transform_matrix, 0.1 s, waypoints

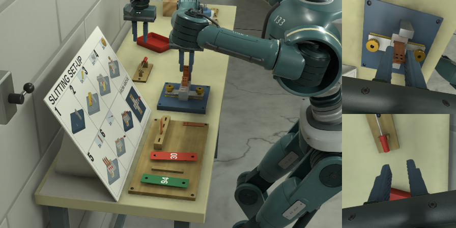R 590 -301 108, 1 0 -100, 100 -1 1, 25. L 393 -87 108, 1 0 -100, -100 0 -1, 18. Base. Camera 216 1493 891, 12 -85 -52, -99 -15 1
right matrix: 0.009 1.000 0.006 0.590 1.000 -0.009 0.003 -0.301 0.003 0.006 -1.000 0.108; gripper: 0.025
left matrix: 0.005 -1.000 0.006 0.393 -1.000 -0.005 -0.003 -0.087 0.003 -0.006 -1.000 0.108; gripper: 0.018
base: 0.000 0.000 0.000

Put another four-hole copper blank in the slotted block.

right matrix: 0.010 1.000 0.006 0.589 1.000 -0.010 0.009 -0.300 0.009 0.006 -1.000 0.107
left matrix: -0.006 -1.000 0.009 0.393 -1.000 0.006 0.004 -0.087 -0.004 -0.009 -1.000 0.094; gripper: 0.014
